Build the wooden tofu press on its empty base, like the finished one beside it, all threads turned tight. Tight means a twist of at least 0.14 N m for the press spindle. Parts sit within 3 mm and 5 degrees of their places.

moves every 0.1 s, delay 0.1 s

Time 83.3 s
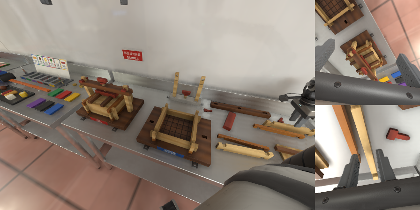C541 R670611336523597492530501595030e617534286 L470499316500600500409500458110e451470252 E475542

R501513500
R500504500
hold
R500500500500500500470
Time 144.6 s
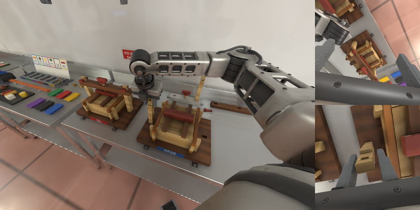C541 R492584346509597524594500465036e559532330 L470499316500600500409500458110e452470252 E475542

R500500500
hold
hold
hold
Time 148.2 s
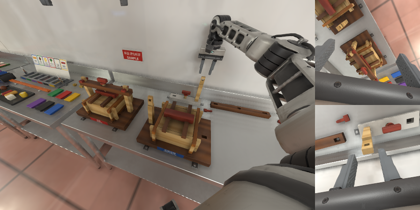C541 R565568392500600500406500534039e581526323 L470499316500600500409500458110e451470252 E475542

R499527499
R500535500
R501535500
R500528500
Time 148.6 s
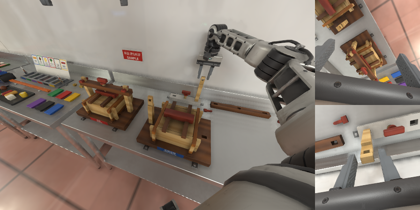C541 R565579392500600500406500534039e582531322 L470499316500600500409500458110e451470252 E475542

R500518500
R499508500500499500500
hold
hold
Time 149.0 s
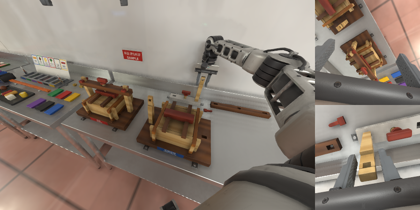C541 R565586392500600500406500533039e583533322 L470499316500600500409500458110e451470252 E475542

R500500500500500500461
hold
hold
hold
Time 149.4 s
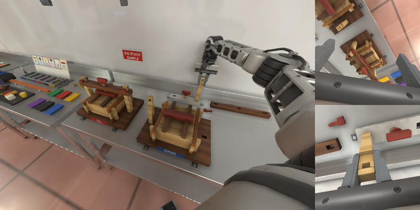C541 R565586392500600500406500533022e583533322 L470499316500600500409500458110e451470252 E475542

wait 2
R500492500
R500484499
R500479496
R501479490e512489493 Le500501500
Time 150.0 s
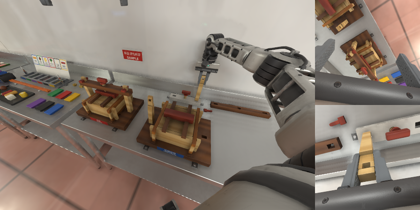C541 R565582392500600500406500533022e583531322 L470499316500600500409500458110e451470252 E475542

R504484474
R506490457
R506495449
R504497447
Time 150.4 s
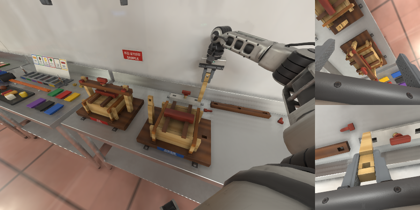C541 R566576379500600500406500533022e598529311 L470499316500600500409500458110e451470252 E475542

R503498447499501500500
R502498447
R501498447
R498498447
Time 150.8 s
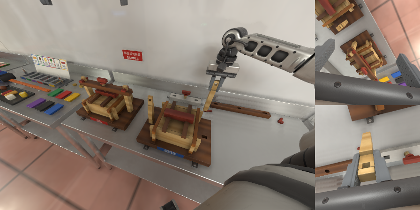C541 R567575356500600500406500534022e611530297 L470499316500600500409500458110e451470252 E475542

R494499448
R489499449
R480499452
R474501458
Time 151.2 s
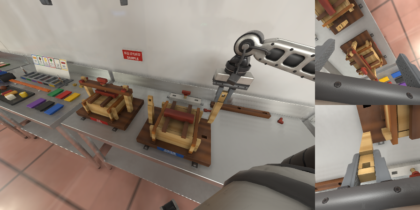C541 R564574334500600500406500534022e617530286 L470499316500600500409500458110e451470252 E475542

R477508469
R484514481
R492511491
hold
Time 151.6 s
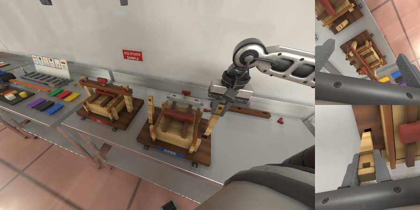C541 R556578323500600500406500534022e617530286 L470499316500600500409500458110e451470252 E475542

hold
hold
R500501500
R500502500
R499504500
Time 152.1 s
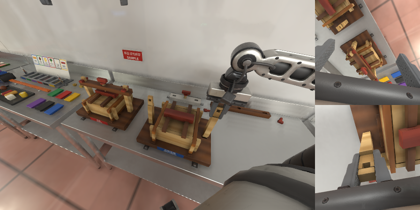C541 R555579322500600500406500534022e617530286 L470499316500600500409500458110e451470252 E475542

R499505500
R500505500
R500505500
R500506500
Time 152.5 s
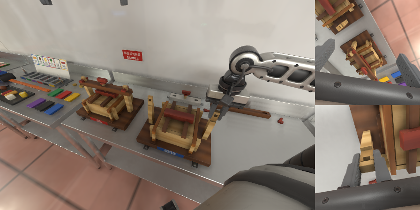C541 R555581322500600500406500534022e617530286 L470499316500600500409500458110e451470252 E475542

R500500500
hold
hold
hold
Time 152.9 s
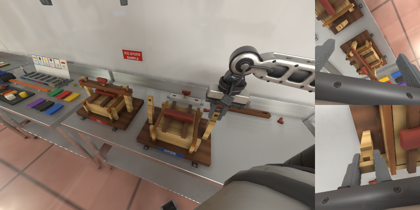C541 R555580322500600500406500534021e617530286 L470499316500600500409500458110e451470252 E475542

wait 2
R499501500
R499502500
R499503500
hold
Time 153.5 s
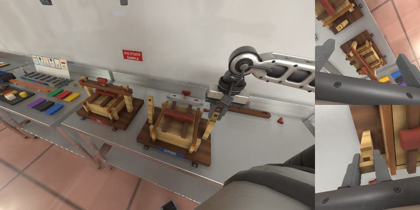C541 R555581323500600500406500534021e617530286 L470499316500600500409500458110e451470252 E475542

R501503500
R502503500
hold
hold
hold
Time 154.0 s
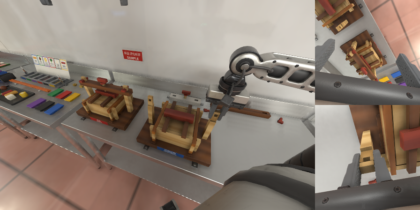C541 R555581323500600500406500534021e617530286 L470499316500600500409500458110e451470252 E475542

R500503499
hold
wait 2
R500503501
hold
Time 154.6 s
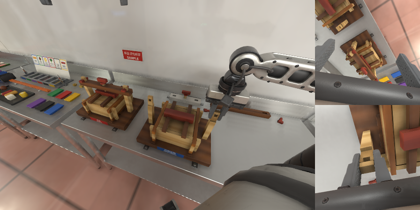C541 R555581323500600500406500534021e617530286 L470499316500600500409500458110e451470252 E475542

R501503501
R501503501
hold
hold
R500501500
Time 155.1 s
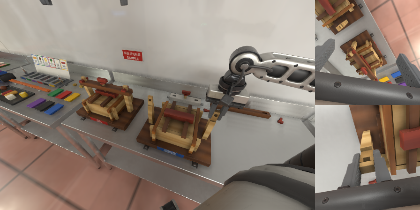C541 R555581323500600499406500534021e617530286 L470499316500600500409500458110e451470252 E475542

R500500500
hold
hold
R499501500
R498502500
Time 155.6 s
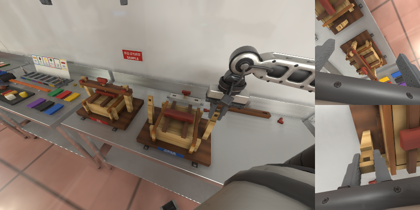C541 R555580323500600500406500534021e617530286 L470499316500600500409500458110e451470252 E475542

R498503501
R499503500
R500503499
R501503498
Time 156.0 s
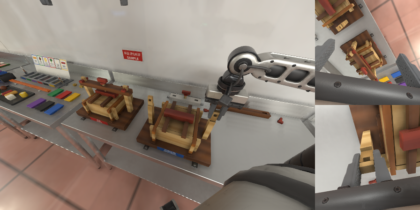C541 R555581323501600500406501534021e617530286 L470499316500600500409500458110e451470252 E475542

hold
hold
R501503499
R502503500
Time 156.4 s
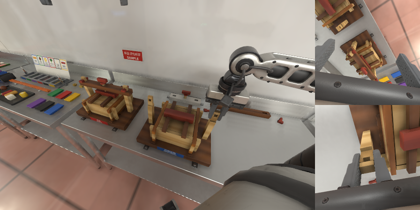C541 R555580322500600500406500534021e617530285 L470499316500600500409500458110e451470252 E475542

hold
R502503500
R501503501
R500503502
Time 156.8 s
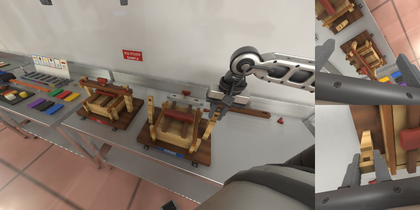C541 R555580323499600500406500534021e617530285 L470499316500600500409500458110e451470252 E475542

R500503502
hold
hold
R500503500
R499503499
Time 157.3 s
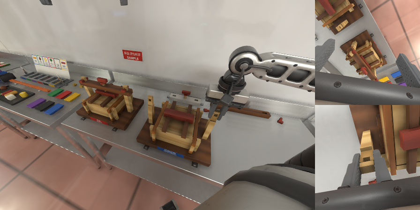C541 R555580323500600499406500534021e617530286 L470499316500600500409500458110e451470252 E475542

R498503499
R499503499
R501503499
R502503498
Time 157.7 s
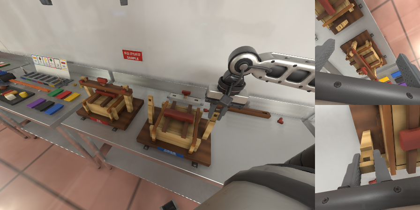C541 R555580322500600500406500534021e617530286 L470499316500600500409500458110e451470252 E475542

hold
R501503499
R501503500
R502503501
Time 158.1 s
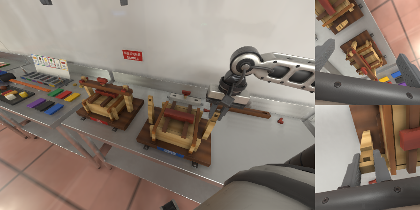C541 R555580322500600500406500534021e617530285 L470499316500600500409500458110e451470252 E475542

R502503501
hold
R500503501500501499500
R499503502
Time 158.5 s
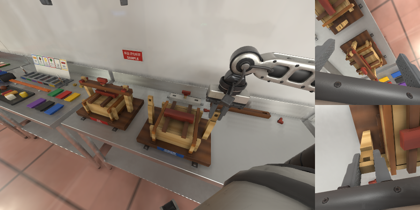C541 R555580323500600500406500534021e617530286 L470499316500600500409500458110e451470252 E475542

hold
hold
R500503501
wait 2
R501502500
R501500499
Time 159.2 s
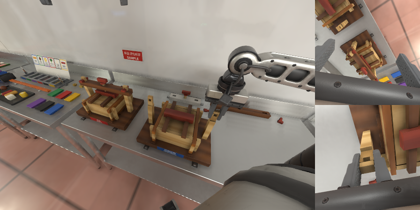C541 R555580323500600499406501534021e617530286 L470499316500600500409500458110e451470252 E475542

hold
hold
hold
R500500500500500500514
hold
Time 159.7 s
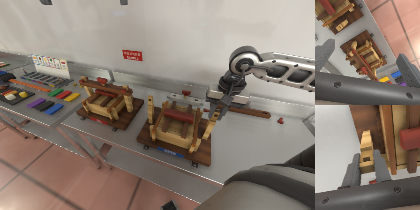C541 R555580322500600500406500535021e617530286 L470499316500600500409500458110e451470252 E475542

hold
hold
hold
hold
hold
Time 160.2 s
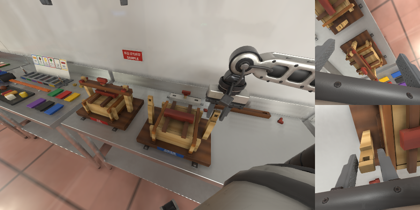C541 R555580322500600500406500535035e617530286 L470499316500600500409500458110e451470252 E475542

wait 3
R500484500
R502469502500501500500
R513473510500510500500
R526487518500520500500
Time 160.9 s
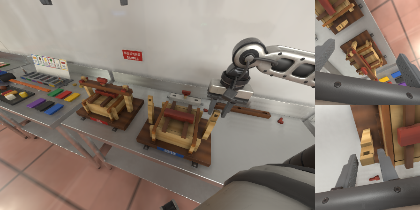C541 R556572323500600500407500536035e617530286 L470499316500600500409500458110e451470252 E475542

R535503525500526500500
R539514528500528500500
R540520529500529500500
R540520528500529499500
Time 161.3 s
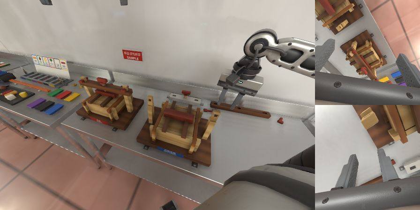C541 R571574334499600499428500569035e619530280 L470499316500600500409500458110e451470252 E475542

R540520528500529499500
R540520529501529499517
R540520529501528500500
R540520529501528500500
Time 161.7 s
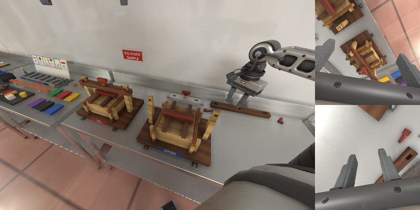C541 R588583346500600499463501593052e619529281 L470499316500600500409500458110e451470252 E475542

R540520529501528499500
R539520529500529499500
R539520529500529500500
R539519530501527500500
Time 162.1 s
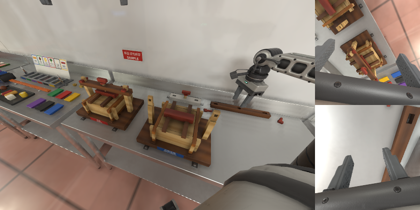C541 R606591358500600499505501600052e616531289 L470499316500600500409500458110e451470252 E475542

R539520530501520499500
R537521528501511499500
R530523523501505499500e478509532
R521523517e478508528 Le500500500
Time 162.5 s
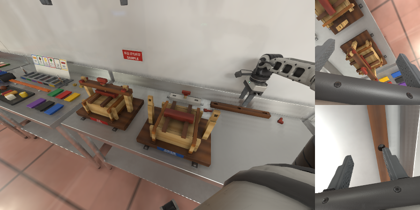C541 R622600370499600500530501595052e608535301 L470499316500600500409500458110e451469251 E475542

R511515510
hold
hold
hold
